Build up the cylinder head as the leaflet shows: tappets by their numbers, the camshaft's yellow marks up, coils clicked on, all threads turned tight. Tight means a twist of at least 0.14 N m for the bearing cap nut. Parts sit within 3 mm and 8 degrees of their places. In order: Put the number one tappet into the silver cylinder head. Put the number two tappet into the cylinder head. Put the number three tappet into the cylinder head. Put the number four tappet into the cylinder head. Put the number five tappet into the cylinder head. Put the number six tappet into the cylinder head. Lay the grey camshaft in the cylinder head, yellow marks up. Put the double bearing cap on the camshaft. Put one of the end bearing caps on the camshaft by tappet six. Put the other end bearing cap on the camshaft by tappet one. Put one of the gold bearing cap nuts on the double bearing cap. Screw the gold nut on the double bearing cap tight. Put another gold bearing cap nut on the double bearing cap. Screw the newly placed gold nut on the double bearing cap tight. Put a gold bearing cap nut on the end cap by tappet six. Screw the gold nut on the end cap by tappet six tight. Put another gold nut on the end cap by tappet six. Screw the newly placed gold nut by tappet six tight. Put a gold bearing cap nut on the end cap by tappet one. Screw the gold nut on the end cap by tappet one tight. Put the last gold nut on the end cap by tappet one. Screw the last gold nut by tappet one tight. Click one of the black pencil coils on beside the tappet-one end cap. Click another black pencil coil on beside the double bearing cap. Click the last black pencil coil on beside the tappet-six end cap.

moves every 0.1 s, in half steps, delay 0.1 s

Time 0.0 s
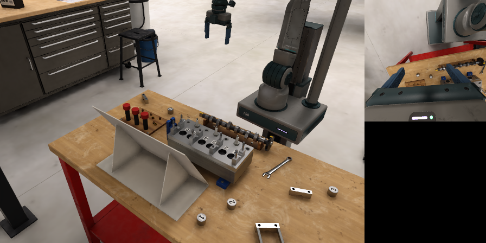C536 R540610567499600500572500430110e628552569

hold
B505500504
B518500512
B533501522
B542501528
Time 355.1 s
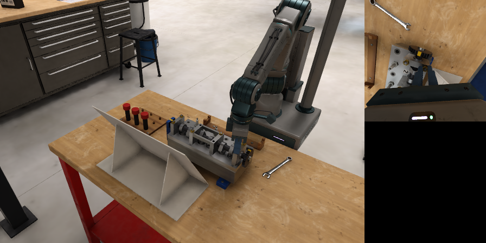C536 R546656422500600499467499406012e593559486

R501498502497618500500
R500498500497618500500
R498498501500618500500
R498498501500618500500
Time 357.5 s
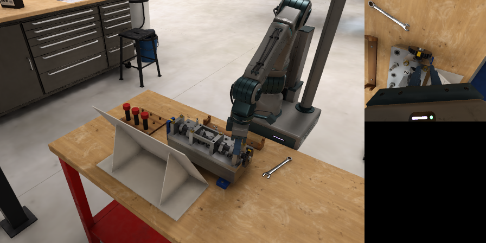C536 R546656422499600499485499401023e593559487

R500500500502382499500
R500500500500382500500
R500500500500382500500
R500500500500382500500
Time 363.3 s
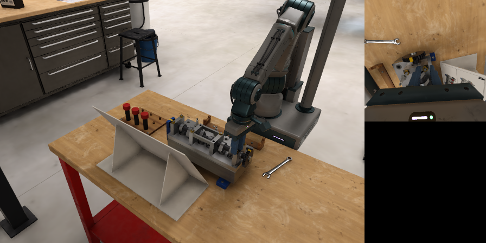C536 R546657422500600499436499423023e594559485

R501500502500382500500
R501500502500382500500
R500500500500382500500
R499500498500382500500
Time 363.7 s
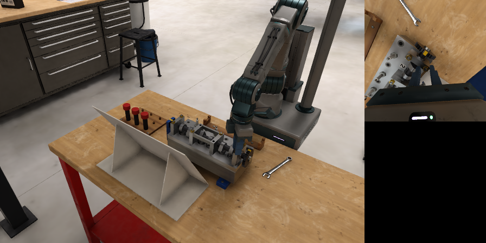C536 R546657423500600499519499402023e590558488

R500500500501382502500
R500500500501382502500
R500500500500384500500
R498500501502384499500
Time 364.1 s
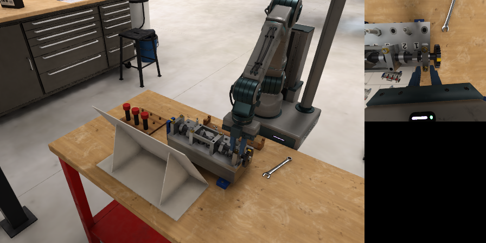C536 R546657422499600499589500454023e586558490

R498500501500382500500e490500504
R500500500500382500500
R502500499500382500500
R500500500500382500500
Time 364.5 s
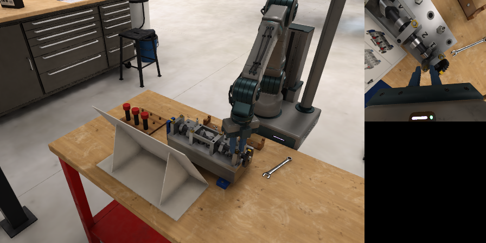C536 R546656422500600499596500529023e583558492

R500500500500382500500
R501500502501382502500
R500500500500390500477
R500502500500432500500
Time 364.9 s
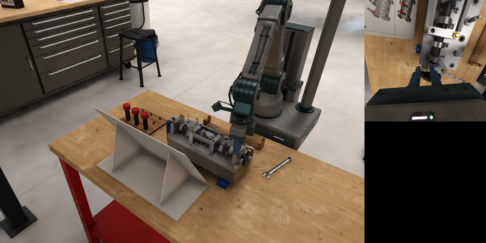C536 R546656422500600499538501593023e579558494

R498500501500476500500
hold
hold
hold
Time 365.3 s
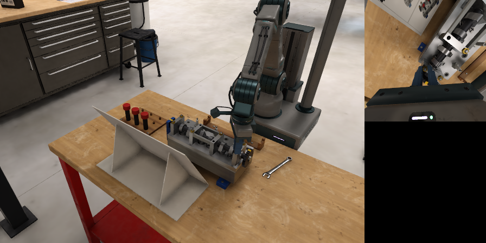C536 R546656422500600499497501600012e578558494

R498500501500530500500
R498500501500560500500
R498500501500586500500
R498500501500606500500
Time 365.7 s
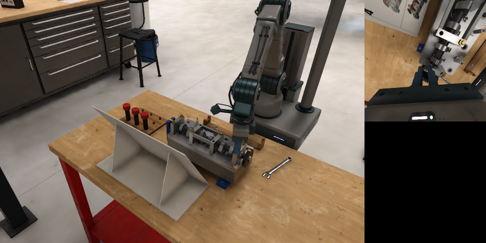C536 R546656422500600499526501597012e579558494

R500500503500614500500
R500500503500614500500
R500500503500612500500
R500500503500612500500
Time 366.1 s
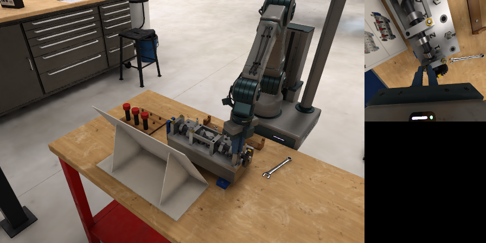C536 R546657422500600499589501545012e582558492

R500500503500614500500
R500500503500614500500
R500500503500614500500
R500500503500612500500
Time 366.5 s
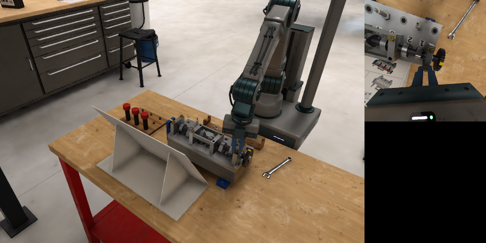C536 R546657422499600499593500462012e585558491

R500500503500612500500
R500500503499614498500e522504486
R500500503499614498500
R500500503500614500500
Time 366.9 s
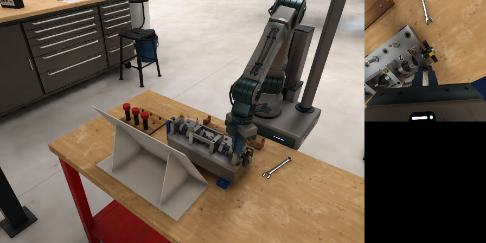C536 R546657422500600499533499406012e589558489

R500500503500614500500
R501500502500612500500
R501498502499612498500
R501498502499612498500
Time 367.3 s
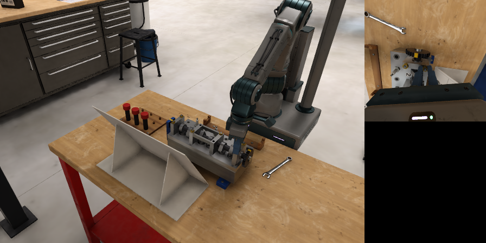C536 R546657422500600499460499408012e593559486

R501498502500614500500
R500498500500608500500
R500498500500582500500
R500498500498550501500
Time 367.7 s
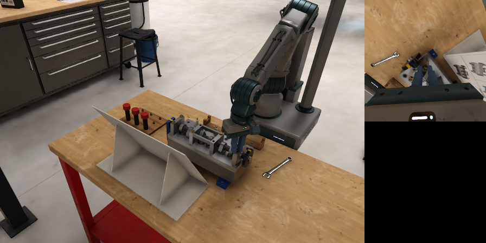C536 R546657422500600500406500467013e597560483

R498498501498524501500
hold
R500498500500504500500
hold
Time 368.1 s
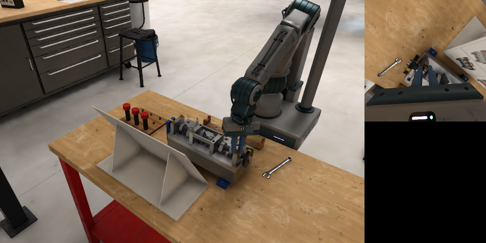C536 R546657422500600499401500489014e599560483

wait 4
R500496500
hold
hold
R500496500500500500510
hold
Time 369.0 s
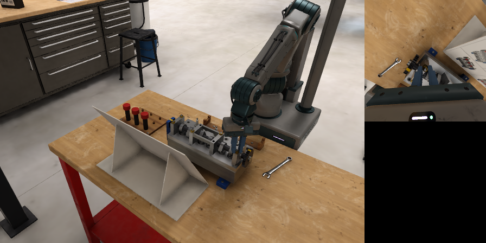C536 R546657422500600499400500490014e599560483

hold
hold
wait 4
R500502500
hold
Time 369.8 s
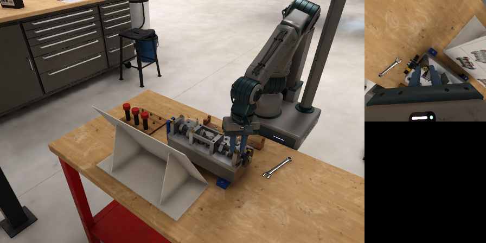C536 R546656422500600499400500490024e599560483

hold
hold
R495472507
R488444513500496500500
R465440533500490500500
